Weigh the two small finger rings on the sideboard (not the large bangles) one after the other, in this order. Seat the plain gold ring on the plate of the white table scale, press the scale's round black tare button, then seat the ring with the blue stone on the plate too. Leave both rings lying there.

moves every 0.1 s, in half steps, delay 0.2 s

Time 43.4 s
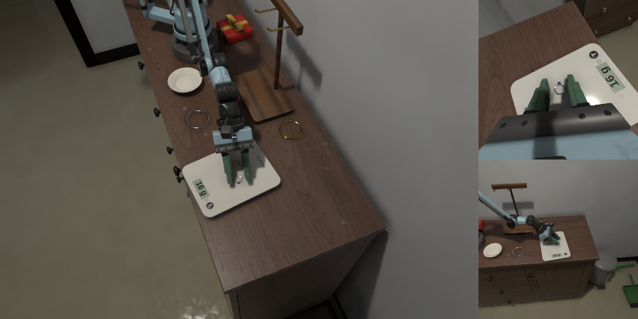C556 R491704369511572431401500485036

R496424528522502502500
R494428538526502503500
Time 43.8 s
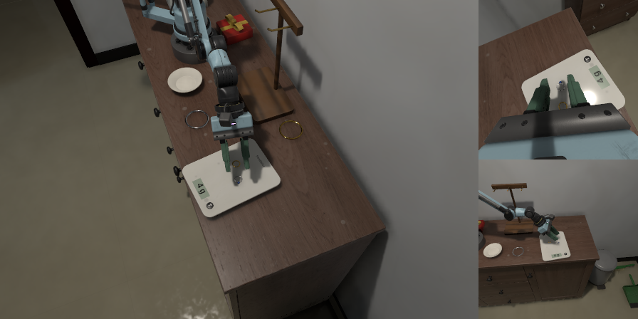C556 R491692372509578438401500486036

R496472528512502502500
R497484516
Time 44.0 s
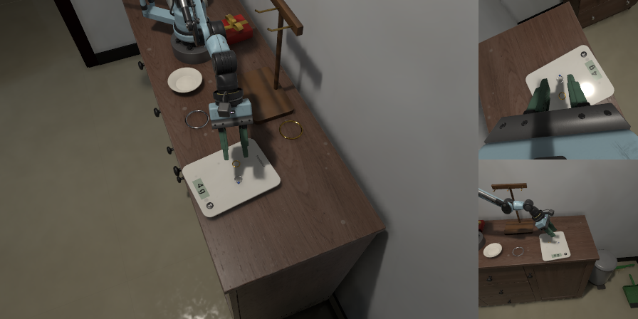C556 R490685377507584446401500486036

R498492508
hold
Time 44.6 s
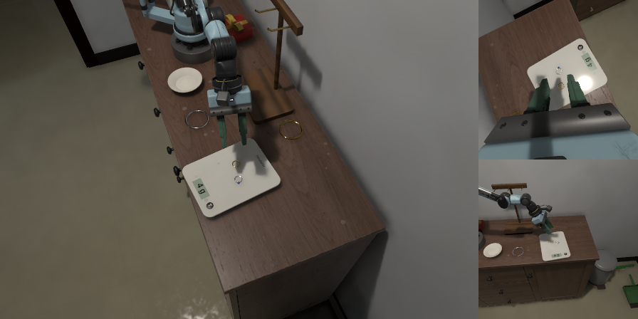C556 R489681381506586450401500487036

hold
hold
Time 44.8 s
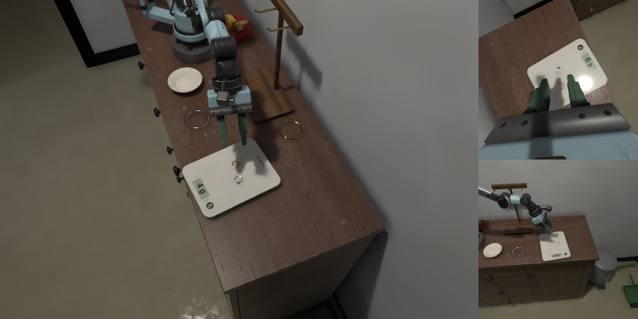C556 R489681381506586450401500487036

hold
hold
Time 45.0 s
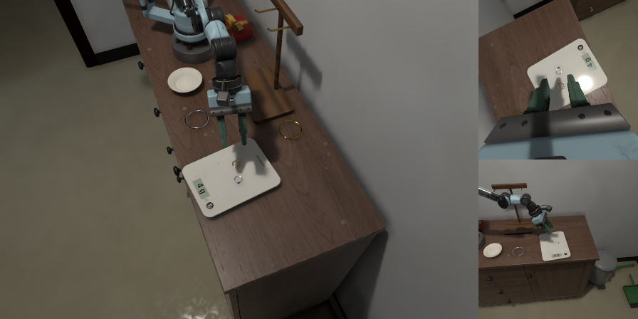C556 R489681381506586450401500487036

hold
hold
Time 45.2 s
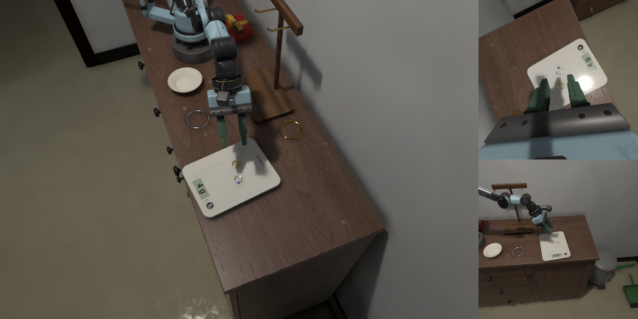C556 R489681381506586450401500487036

done
